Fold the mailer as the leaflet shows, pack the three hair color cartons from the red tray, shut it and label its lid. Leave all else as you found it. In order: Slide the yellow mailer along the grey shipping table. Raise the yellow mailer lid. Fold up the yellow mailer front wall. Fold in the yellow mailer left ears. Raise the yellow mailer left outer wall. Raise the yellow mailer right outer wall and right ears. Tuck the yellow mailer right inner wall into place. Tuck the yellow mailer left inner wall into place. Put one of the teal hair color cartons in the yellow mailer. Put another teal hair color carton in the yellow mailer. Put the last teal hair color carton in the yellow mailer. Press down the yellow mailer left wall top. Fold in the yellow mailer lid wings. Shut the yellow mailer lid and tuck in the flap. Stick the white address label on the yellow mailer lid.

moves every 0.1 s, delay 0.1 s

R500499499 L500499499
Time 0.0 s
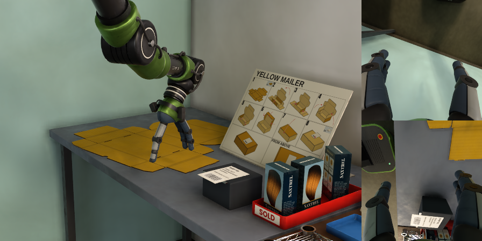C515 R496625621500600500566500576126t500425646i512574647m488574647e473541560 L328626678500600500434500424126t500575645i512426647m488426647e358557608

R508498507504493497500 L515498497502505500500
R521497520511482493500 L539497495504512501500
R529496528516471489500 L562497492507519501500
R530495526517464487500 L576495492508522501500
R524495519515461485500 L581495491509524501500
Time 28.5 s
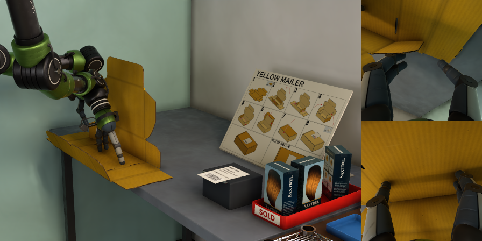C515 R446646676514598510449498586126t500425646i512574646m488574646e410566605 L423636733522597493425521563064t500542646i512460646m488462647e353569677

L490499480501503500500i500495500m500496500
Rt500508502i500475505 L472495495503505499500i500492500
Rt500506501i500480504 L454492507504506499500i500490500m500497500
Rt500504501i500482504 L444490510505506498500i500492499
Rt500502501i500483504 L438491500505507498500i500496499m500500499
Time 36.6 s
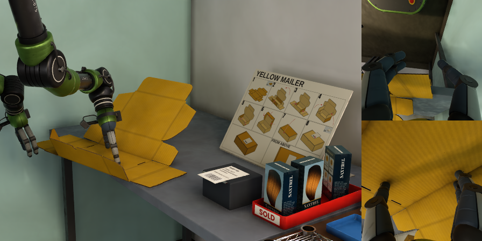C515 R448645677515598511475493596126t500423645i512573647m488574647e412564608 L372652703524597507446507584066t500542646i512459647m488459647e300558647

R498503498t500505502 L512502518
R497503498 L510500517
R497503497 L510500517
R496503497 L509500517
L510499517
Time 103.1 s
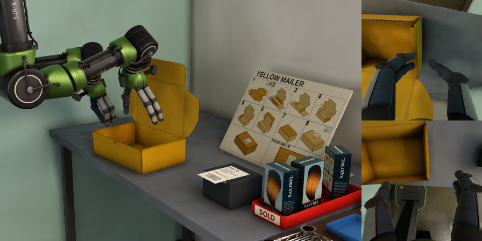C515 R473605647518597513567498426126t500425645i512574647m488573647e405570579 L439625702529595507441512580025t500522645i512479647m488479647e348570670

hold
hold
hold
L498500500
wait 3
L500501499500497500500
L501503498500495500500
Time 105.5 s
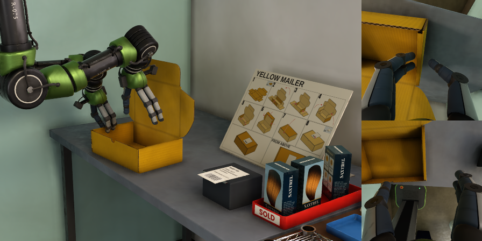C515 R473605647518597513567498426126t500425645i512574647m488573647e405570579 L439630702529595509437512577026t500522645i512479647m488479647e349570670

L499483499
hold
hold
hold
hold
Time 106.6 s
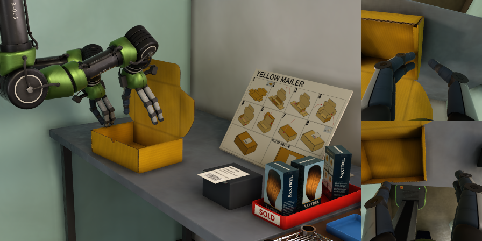C515 R473605647518597513567498426126t500425645i512574647m488573647e405570579 L438627704529595508438512578026t500522645i512479647m488479647e348570670

L498514500i500502500
Li500501500
L499502500
hold
hold
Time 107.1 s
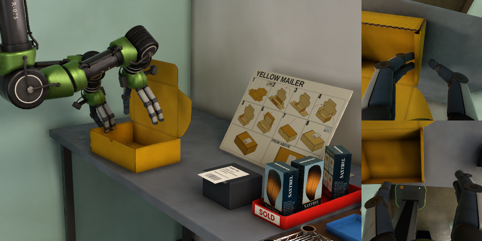C515 R473605647518598513567498426126t500425645i512574647m488573647e405570579 L438632704529595508438512578026t500522645i512479647m488479647e348570670

hold
L499492500m500500499
L499484500
L499477500
L499477499
L499483499
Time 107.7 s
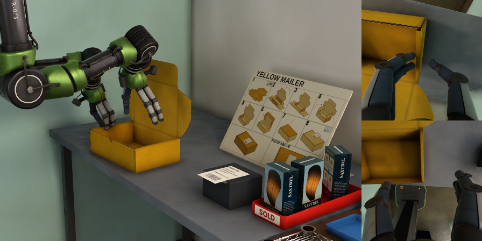C515 R473605647518598513567498426126t500425645i512574647m488573647e405570579 L438628704529595508438512578026t500522645i512479647m488479646e347570670

hold
hold
hold
hold
L498502503500501500500
L496506506500502500500
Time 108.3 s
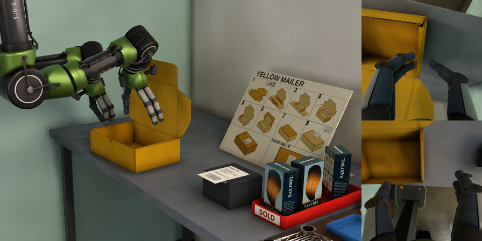C515 R473605647518597513567498426126t500425645i512574647m488573647e405570579 L438624704529595508438512578026t500522645i512479647m488479646e347570670

L496511506
L497515503
L498517501500501500500
L499517500
L498515500m500500501
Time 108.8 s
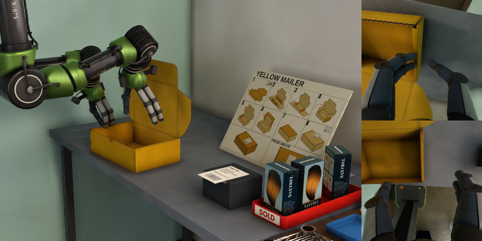C515 R473605647518597513567498426126t500425645i512574647m488573647e405570579 L437629706529595507440512579026t500522645i512478646m488479646e347570670

hold
hold
hold
hold
hold
hold
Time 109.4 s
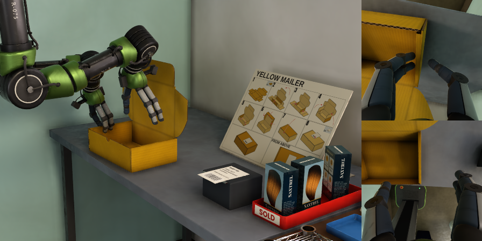C515 R473605647518598513567498426126t500425645i512574647m488573647e405570579 L437632706529596507440512579026t500522645i512479647m488479647e347570670

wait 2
L499491499
L499483499
L499477499
L499477500
L499483500
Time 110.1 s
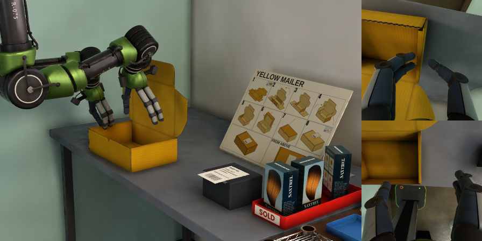C515 R473605647518597513567498426126t500425645i512574647m488573647e405570579 L437628706529596507440512579026t500522645i512479647m488479647e346570670

hold
hold
hold
hold
R518500495505492489500t500509500i500491500m500492500 L497488504495495490500
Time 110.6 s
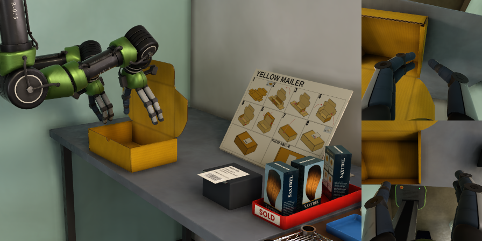C515 R473605647518598513567498426126t500425645i512574647m488573647e405570579 L437624706529596507440512579026t500522645i512479647m488479647e346570670

R537500491509484478500t500512500i500488500m500489500 L493476508490489481500
R550501489511477469500t500512500i500489500m500489500 L490467511486485474500
R551501490511474465500t500511499i500489499m500490499 L489463512485484472500
R547501492510473463500t500512500i500489500m500490499 L489463512484484471500
R543501493508473463500t500512500i500489500m500490500 L490465512485485472500
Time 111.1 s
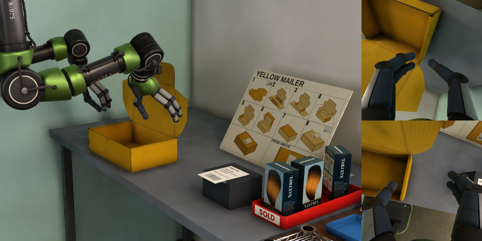C515 R489606645543584532580481444100t500441645i512558647m488559647e404570578 L435613709554584500436541565026t500522645i512479647m488479647e337570668

R538502495506473462500t500512500i500488500m500489500 L493474509489489480500
R534502496504473462500t500512500i500488500m500488500
R530502498503472462500t500505500i500490500m500489500
R527502499501472462500t500505500i500495500m500495500
R524501500499472462500t500501500i500499500m500500499
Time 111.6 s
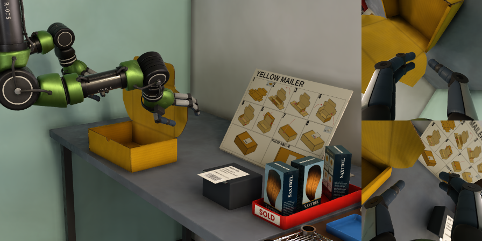C515 R505606644561552559576441473069t500456645i512542647m488543647e403570577 L433605712570571498440561552026t500522645i512479647m488479647e330569663

R521501501497473463500t500506500i500497500m500497500
R519501501496473463500t500502500i500498500
R517501502494473463500t500504500i500496500m500496500
R515501503492473463500t500499500i500499500m500499500
R515501504491473463500
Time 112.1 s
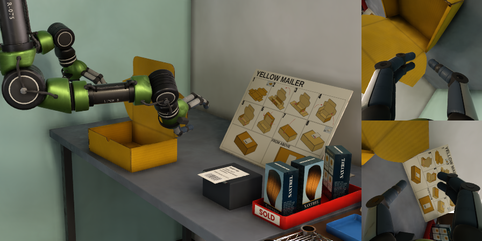C515 R514606645554524581541409500062t500460646i512539647m488539647e407570578 L433605712570571498440561552026t500522645i512479647m488479647e330569663

R514500504489473464500t500499500i500501500
R513500504488473465500
R513499504486473465500
R513499505484473465500
R513498505483473466500
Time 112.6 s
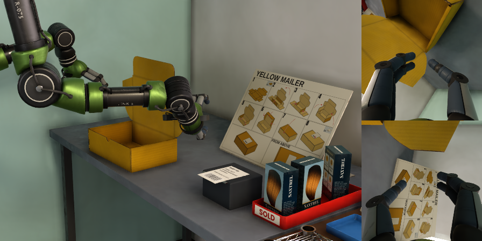C515 R520606647529517594487403521063t500459646i512539647m488539647e416569580 L433605712570571498440561552026t500522645i512479647m488479647e330569663

R512499505482474467500
R512498505481473468500
R513498506480473468500
R514497506479473469500
R514497505478473470500
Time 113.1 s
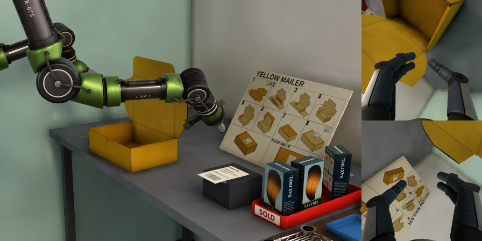C515 R524606649505532595440425529063t500459646i512539647m488539647e427567583 L433605712570571498440561552026t500522645i512479647m488479647e330569663

R515497505477473470500
R515497505477473470500
R515497505476473471500
R516497505475474471500
R517497505474474472500
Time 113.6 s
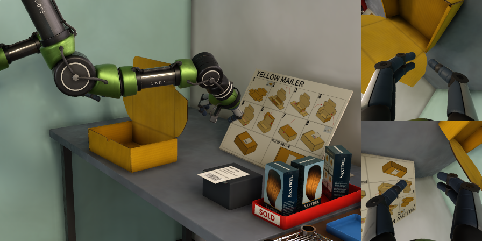C515 R531606651491565576405471513063t500459646i512539647m488539647e436564586 L433605712570571498440561552026t500522645i512479647m488479647e330569663

R516497505475476474500
R512497503482483481500
R506498501490491489500
hold
R499499499499499499500
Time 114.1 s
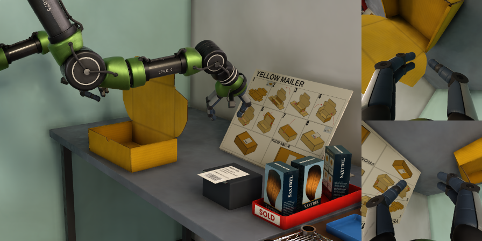C515 R537606652495585553400500492063t500459646i512539647m488539647e440561591 L433605712570571498440561552026t500522645i512479647m488479647e330569663

hold
R499499500
B500498500
B502492500
B503483500
